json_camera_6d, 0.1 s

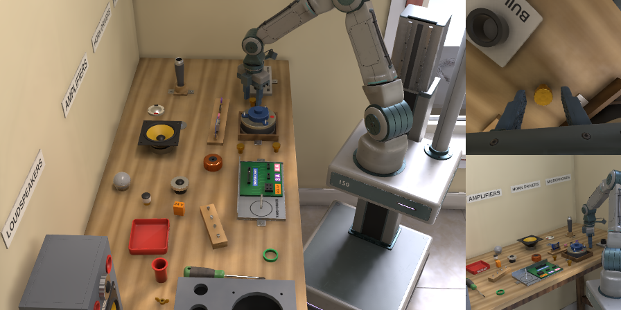R 69 -196 1975, 0 76 65, 71 46 -54, 46. Base. Camera 1153, 0 -76 -64
{"arm": {"position": [0.069, -0.196, 1.975], "rotation": [0.704, -0.461, 0.541, 0.710, 0.456, -0.536], "gripper": 0.046}, "base": [0.000, 0.000, 0.000]}

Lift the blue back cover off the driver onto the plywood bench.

{"arm": {"position": [0.069, -0.207, 1.964], "rotation": [0.679, -0.477, 0.559, 0.735, 0.449, -0.509], "gripper": 0.046}, "base": [0.000, 0.000, 0.000]}
